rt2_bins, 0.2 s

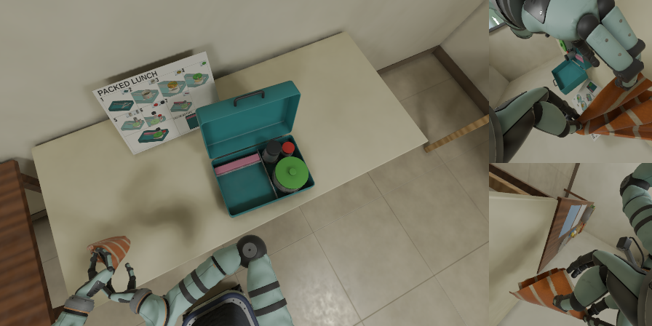R 521 103 960, 94 0 -34, 0 100 0, 44, tips 12 11 104, 18 68 106, 3 68 105. L 582 105 1040, 94 0 -35, -1 100 -1, 0, tips 13 -30 105, 18 -41 105, 3 -42 105. Base. Camera 426 -232 1823, 27 -18 -95, -44 -90 5

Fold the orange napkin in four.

0 129 127 128 128 128 128 116 128 128 128 128 128 128 128 128 128 129 126 128 128 128 128 255 128 128 128 128 128 128 128 128 128 128 128 128
